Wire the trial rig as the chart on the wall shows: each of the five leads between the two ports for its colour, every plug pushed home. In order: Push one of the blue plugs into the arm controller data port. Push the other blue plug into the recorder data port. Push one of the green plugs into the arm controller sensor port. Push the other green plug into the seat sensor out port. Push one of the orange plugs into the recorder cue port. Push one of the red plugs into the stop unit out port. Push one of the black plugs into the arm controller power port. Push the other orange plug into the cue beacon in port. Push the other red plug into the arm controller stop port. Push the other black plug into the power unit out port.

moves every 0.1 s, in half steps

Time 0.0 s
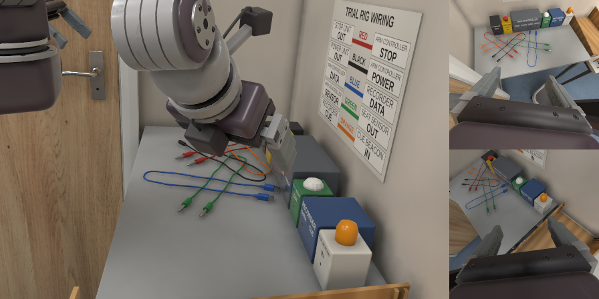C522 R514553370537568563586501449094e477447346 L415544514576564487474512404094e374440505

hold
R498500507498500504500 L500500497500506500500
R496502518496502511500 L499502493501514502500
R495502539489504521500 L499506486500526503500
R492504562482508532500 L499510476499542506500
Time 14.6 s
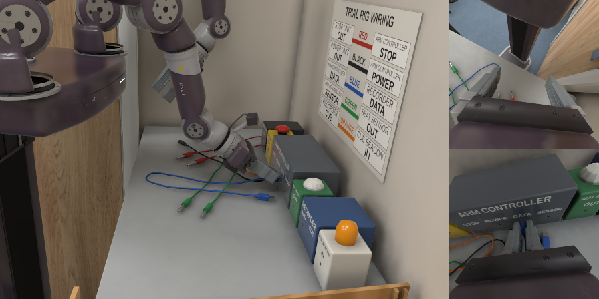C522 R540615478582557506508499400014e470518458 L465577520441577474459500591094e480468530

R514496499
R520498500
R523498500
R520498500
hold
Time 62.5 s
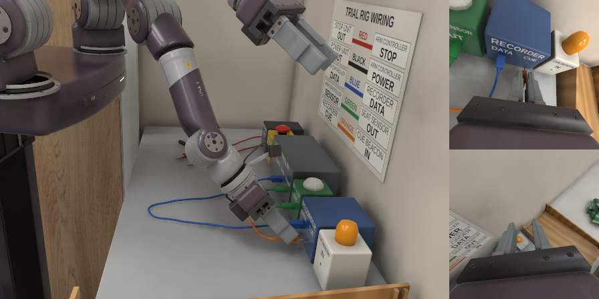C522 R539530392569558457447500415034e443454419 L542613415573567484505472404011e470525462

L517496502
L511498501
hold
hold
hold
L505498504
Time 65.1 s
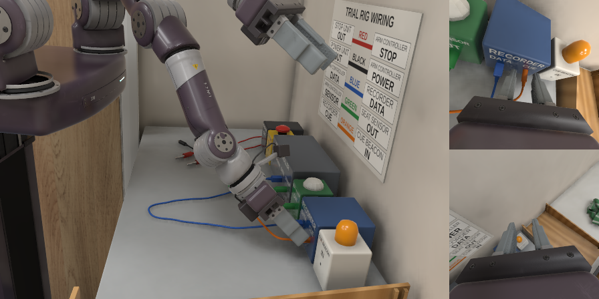C522 R539530392570557457447500415034e443454419 L546613415573566485506472404034e472526462

L498496501
L490486503
L476472508501498502500
L460456521500490503500
L450446533496480505500
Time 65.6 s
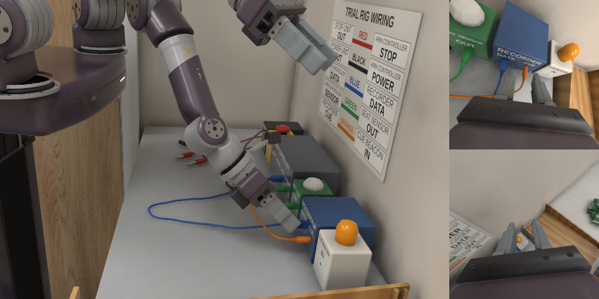C522 R539530392569558457447500415034e443454419 L540605418573567488511472405034e469519462

L456460551493462510500
L467482566491446515500
L474496571489440516500
L475500572490438513500
L473500574490438513500
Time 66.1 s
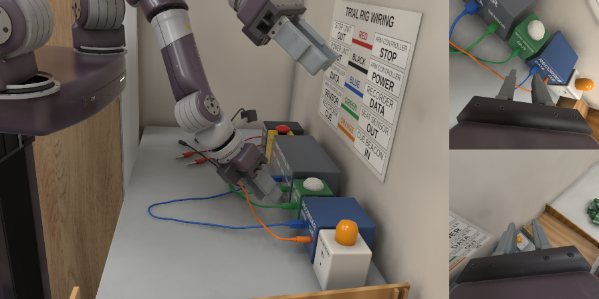C522 R539530392569558457447500415034e443454419 L531602436563576515559467426034e467507463

L472500572491438515500
L471500570491436512500
L473502569491436512500
L473502569491436512500
L473502569493436510500
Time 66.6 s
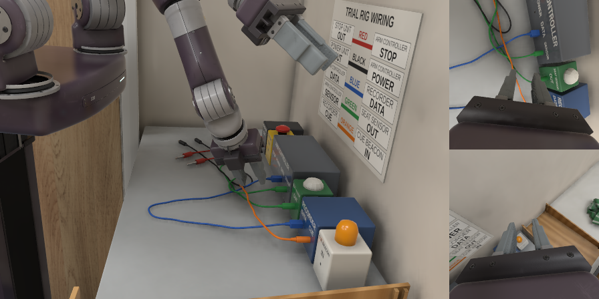C522 R539530392570558457447500415034e443454419 L524603454538585538592470475034e471503466

L473502566493438510500
L472502565493438510500
L470502563493438510500
L470502563494436512500
L472502562494436512500
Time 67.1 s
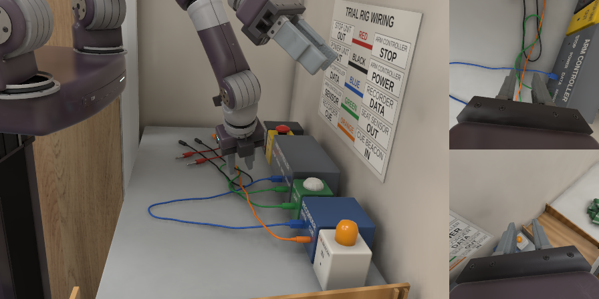C522 R539530392570557457447500415034e443454419 L517604471504590544592480533034e478501473

L472504562493436510500
L472504559495438509500
L470502559496438511500
L471502558496438511500
L474502555496438511500
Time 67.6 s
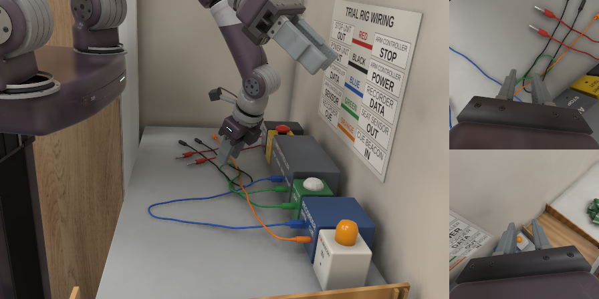C522 R539530392570557457447500415034e443454419 L510605487472591532559490580034e486500485

L473504554496438511500
L475504552496438511500
L473504554494438512500
L475504552494438512500
L475506550496440511500
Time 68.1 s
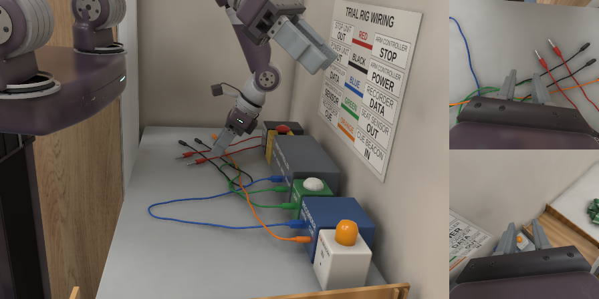C522 R539530392570557457447500415034e443454419 L503607501451587503504499600034e493500503

L475508550495440514500
L475510547495440514500
L477512546495442514500
L475518542494446512500
L477520536494450512500
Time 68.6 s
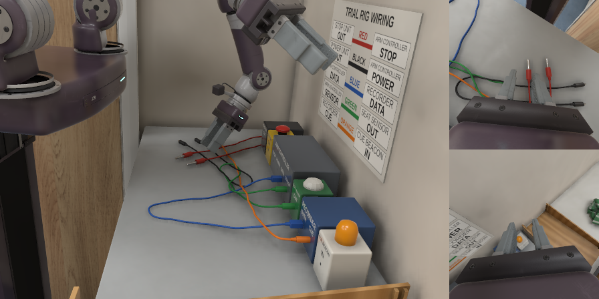C522 R539530392570557457447500415034e443454419 L498611513447580472455501589034e497503524

L482522522496466511500
L485522509498482507500
L491512502501492502500
hold
hold
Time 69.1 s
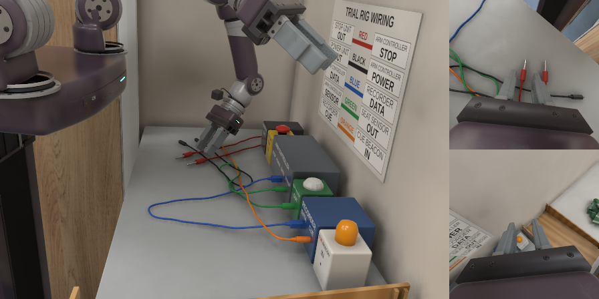C522 R539530392569557457447500415034e443454419 L495615516449577461439499579034e497508532

hold
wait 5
L499500498
hold
L499498498
hold
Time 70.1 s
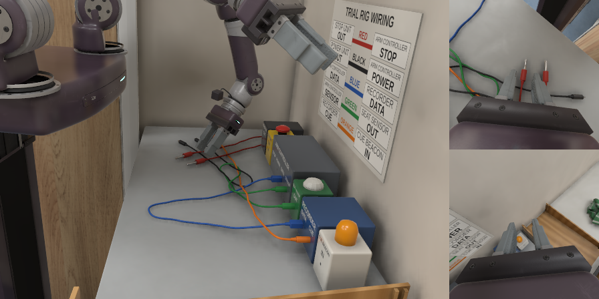C522 R539530392569557457447500415034e443454419 L495615516449577461439499579034e497508531

hold
L495506496e506504501
L491514495497502500500e508510501
L491522495e511518501
L492526496e508522501
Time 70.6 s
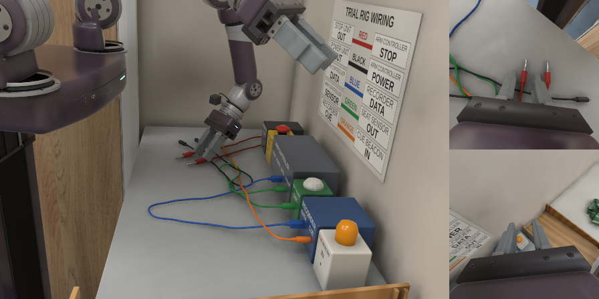C522 R539530392570557457447500415034e443454419 L494619515448576461440500580034e499510532

L495520496e504518499
L498512497e502510499
Le500504500
hold
hold
hold
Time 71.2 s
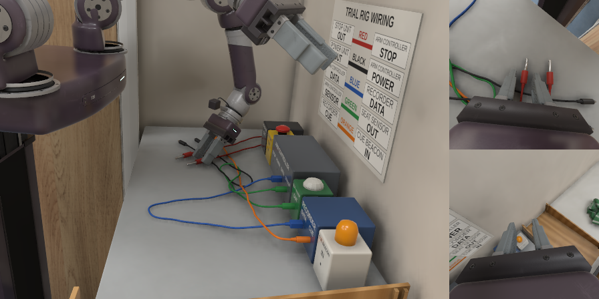C522 R539530392569557457447500415034e443454419 L493621514448576461440500580034e500513532

L498500501500500500466
hold
hold
hold
hold
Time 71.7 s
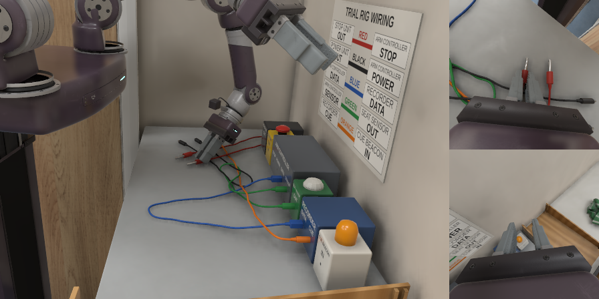C522 R539530392569557457447500415034e443454419 L494621515448576461440500580013e500513532

hold
hold
hold
hold
hold
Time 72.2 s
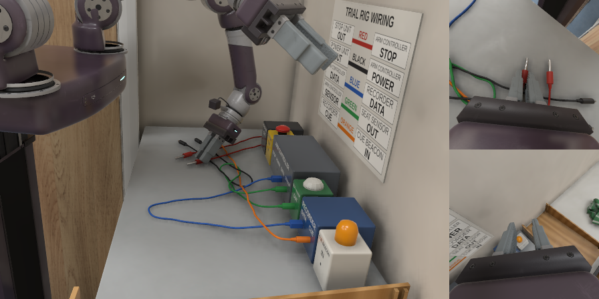C522 R539530392569557457447500415034e443454419 L494621515448576461440500580013e500513532

hold
L499486498502498499500
L500468500506494498500
L504452502519482498500
L508446504530470497500
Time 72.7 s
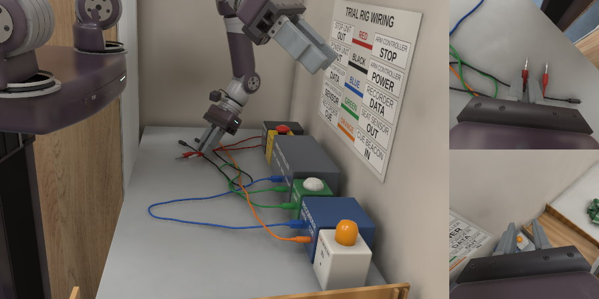C522 R539530393569557457447500415034e443454419 L494614515454581464432493573012e498505531

L512454503536462497500
L514466505538458496500
L515474506537454492500
L516482508534452489500
L516486508533450487500
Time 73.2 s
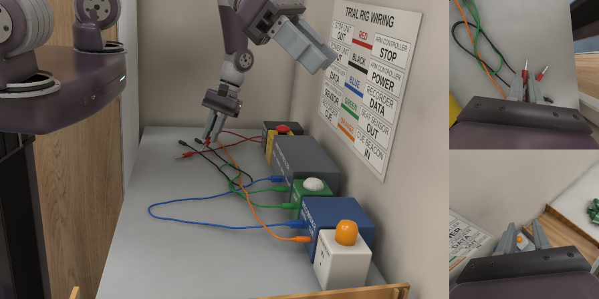C522 R539530392569557457447500415034e443454419 L499606517473594478407480532013e492489526

L516490505530450487500
L516492505529450485500
L515496506527448482500
L515498506521448479500
L515498506518450478500
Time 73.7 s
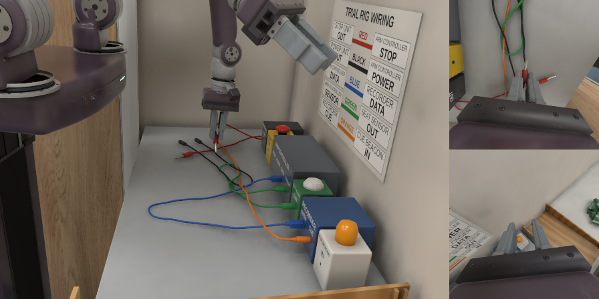C522 R539530392569557457447500415034e443454419 L503606518493600493401492485013e488482521

L514500505514454479500
L512502503511458481500
L514502505511458479500
Re500502500 L515504506510454474500e518504481
L516504508508450471500
